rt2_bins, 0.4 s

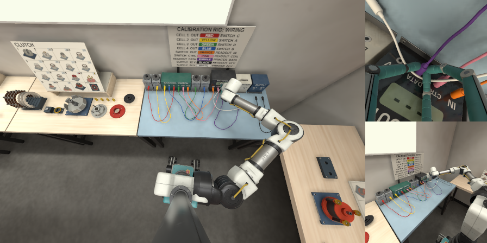R 778 -250 48, 52 -2 -85, -13 99 -10, 5, tips 0 -17 198, 3 4 198, -3 3 198. Base. Camera 116 -1 916, 36 5 -93, 13 -99 -1

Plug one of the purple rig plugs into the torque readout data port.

0 125 128 128 128 127 129 172 128 128 128 128 128 128 128 128 128 128 128 128
